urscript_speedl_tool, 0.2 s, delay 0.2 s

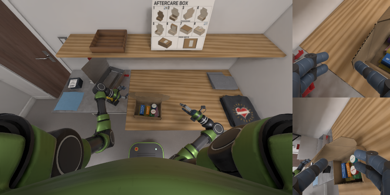R 283 681 311, -48 45 75, 60 79 -9, 44, tips 0 -31 145, 12 30 147, -12 30 147. L -184 733 482, 52 59 62, 52 36 -78, 43, tips 0 31 145, 12 -30 147, -12 -30 147. Base. Head 0 60. Camera 966, 0 87 50, 100 0 0

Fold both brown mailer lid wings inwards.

speedl(in_tool([0.006, 0.011, 0.027, -0.06, -0.01, -0.64]), a=5) # right
rq_move(166) # right
set_thumb([0.000, 0.000, 0.000]) # right
set_index([0.000, 0.000, 0.000]) # right
set_middle([0.000, 0.000, 0.000]) # right
speedl(in_tool([0.000, 0.000, 0.000, 0.00, 0.00, 0.00]), a=5) # left
rq_move(167) # left
set_thumb([0.000, 0.000, 0.000]) # left
set_index([0.000, 0.000, 0.000]) # left
set_middle([0.000, 0.000, 0.000]) # left
set_base([0.000, 0.000, 0.00])
set_head([0.00, 0.00])
